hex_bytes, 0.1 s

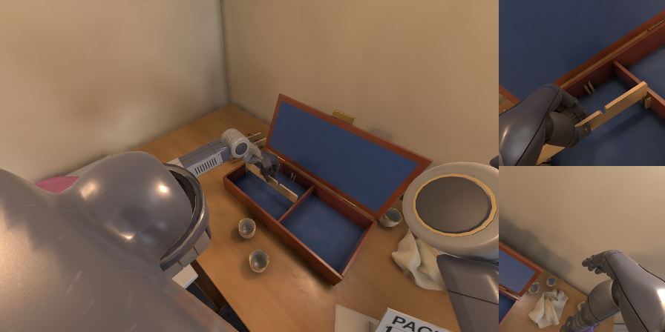R 431 120 231, 0 100 0, 71 0 70, 96, tips 15 -12 123, 21 106 124, 4 106 125, -13 107 122, -28 104 102. L 77 570 461, 11 98 -14, -76 -1 -65, 0, tips 14 -39 125, 21 -54 125, 3 -53 125, -12 -52 121, -27 -51 108. Base. Head 45 47. Camera 1431, 0 74 68, 100 0 0

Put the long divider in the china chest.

800800800800800800000800800800800800800800800800800800800800800800800803817800800800FFF8008008008008008008008008008048117F2800800800800800800800800
